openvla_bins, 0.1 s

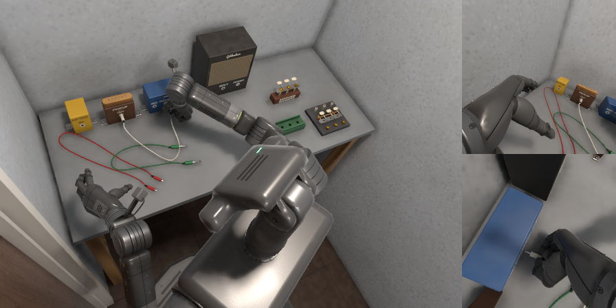R -224 -146 1233, -70 35 62, 67 2 74, 0, tips 18 36 106, 19 55 108, 7 45 62, -10 42 56, -22 42 51. L -335 72 932, -10 -37 92, 91 34 24, 96, tips 15 12 123, 21 -106 124, 4 -106 125, -13 -107 122, -28 -104 102. Base. Camera 1854, 16 -51 -85

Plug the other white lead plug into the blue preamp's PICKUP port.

127 127 128 128 128 128 1 128 128 128 128 128 128 128 128 128 128 128 128 128 128 128 128 128 128 128 128 128 255 128 128 128 128 128 128 128 128 128 128 128 128 128 128 128 128 128 128
